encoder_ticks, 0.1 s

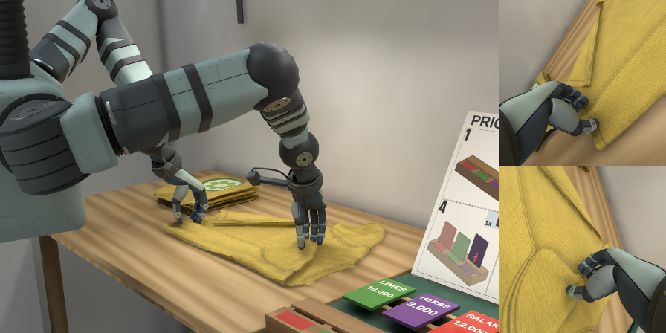R joints 106 12 58 84 40 -6 -60, 537 -8 27, -13 -15 -98, 67 72 -20, 33, tips 12 17 104, 17 62 105, 4 62 105, -11 62 102. L joints 136 34 16 136 36 28 0, 396 257 24, -14 -3 -99, -96 -22 15, 33, tips 13 -17 104, 18 -62 105, 3 -62 105, -11 -63 102. Torso joints 673. Base. Camera -22 -1080 465, 38 90 -23, 91 -40 -5
3254,2186,2705,3008,2499,1980,1367,33,12,17,104,17,62,105,4,62,105,-11,62,102,3599,2438,2235,3600,2459,2365,2050,33,13,-17,104,18,-62,105,3,-62,105,-11,-63,102,673,0,0,2048

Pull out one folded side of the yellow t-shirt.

3244,2236,2710,3074,2441,2067,1368,33,12,17,104,17,61,105,3,63,105,-10,62,102,3580,2431,2229,3633,2457,2484,2075,33,13,-16,104,17,-62,105,4,-62,105,-11,-63,102,673,0,0,2048
